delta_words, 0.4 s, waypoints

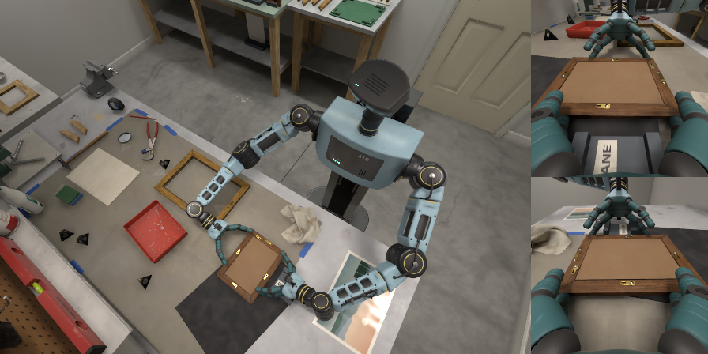R -165 1016 279, 74 40 -55, -60 0 -80, 112, tips 18 -78 124, 19 78 124, -19 78 124, -19 -78 124. L -31 1015 180, -73 41 54, 60 0 80, 112, tips 19 78 124, 19 -78 124, -19 -78 124, -19 78 124. Base. Camera 1047, -5 86 50, 100 6 0

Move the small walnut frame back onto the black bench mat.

R right 8 down 7 near 6 tipaway 8 tipleft 12t500500500i500500500m500488506r500513507 L left 7 down 7 away 8 tipnear 8 tipright 11t500501500i500500500m500513506r500487506 B500500500
